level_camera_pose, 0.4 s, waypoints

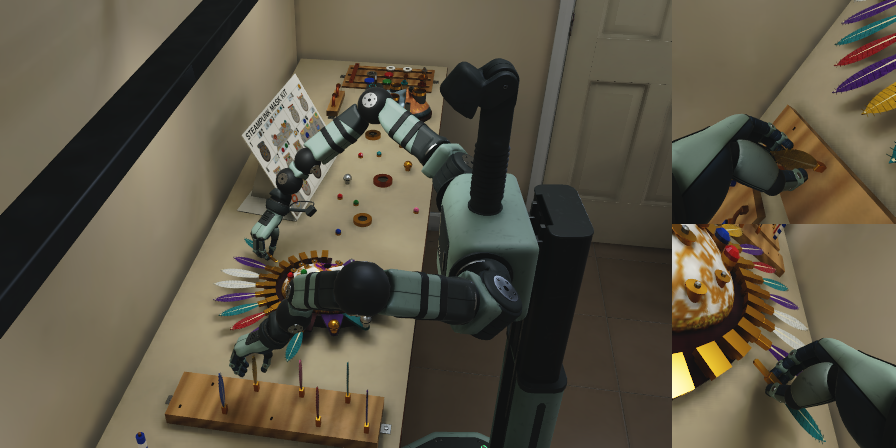R -196 1189 1495, -1 100 -4, -71 -4 -71, 4, tips 13 31 105, 20 48 105, 5 47 105, -9 36 47. L -189 1145 1059, 0 100 0, 98 0 -18, 27, tips 13 -19 105, 18 -59 105, 3 -59 105, -11 -59 102. Base. Camera 1249, -1 59 81, 100 1 0
R451797624499600496429496429004t500500500i500500500m500500500r500500500 L453786515500600500598500482027t500500500i500500500m500500500r500500500 B500500500

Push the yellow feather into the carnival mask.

R451798623499600496429496429000t501516494i498493497m500491495 Li500500501
